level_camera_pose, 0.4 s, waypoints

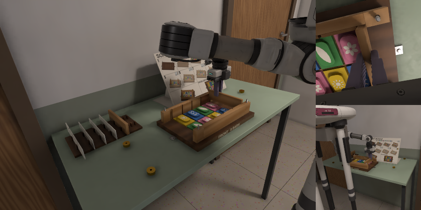R 257 359 832, 0 100 1, 80 -1 60, 11. Base. Camera 445, -3 44 90, 100 7 0
R564590458500600501580499560011 B500500500

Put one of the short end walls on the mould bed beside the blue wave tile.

R564592458500600501580499560000
